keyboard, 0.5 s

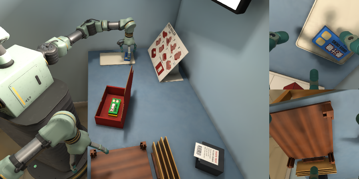R -162 715 276, 20 98 1, 50 -11 86, 142, tips 0 -82 147, 71 41 147, -70 41 147. L -8 779 1107, 0 100 -1, -91 0 41, 94, tips 0 55 147, 47 -27 146, -48 -28 147. Base. Camera 870, 4 74 67, 100 -5 0

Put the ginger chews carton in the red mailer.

L> d8 f1 w48 q16
